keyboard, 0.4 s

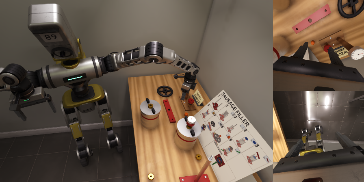R -430 529 442, 0 100 0, -93 0 -37, 110. L 315 736 763, -1 100 0, 56 0 83, 69. Base. Camera 891, -1 67 74, 100 1 0

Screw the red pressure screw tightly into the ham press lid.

L> d57 f40 w25 e24 x4
